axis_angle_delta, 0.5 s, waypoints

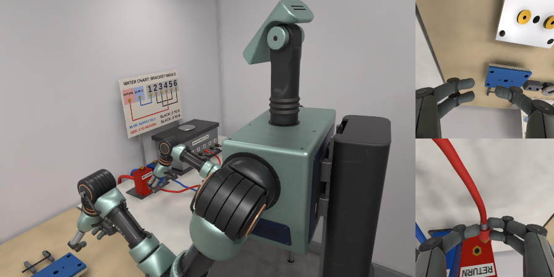R 683 -209 64, 38 8 -92, 4 99 10, 11, tips 0 -16 130, 12 11 130, -12 14 131. L 562 222 143, 43 -1 -90, 1 100 -1, 30, tips 0 24 129, 12 -23 130, -12 -23 130. Base. Camera -122 605 689, 51 -80 -34, -85 -52 -6

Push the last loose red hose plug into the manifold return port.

right position: 0.3 -0.6 -0.1; rotation: -0.03 -0.36 -0.93 1.1; gripper: 0.0; thumb: 0.0 1.4 -0.9; index: 0.0 -1.0 -0.6; middle: 0.0 -1.2 -0.7
left position: 0.0 0.0 0.0; gripper: 3.1; thumb: 0.0 0.1 0.0; index: 0.0 -0.1 0.0; middle: 0.0 0.0 0.0
base: 0.0 0.0 0.0
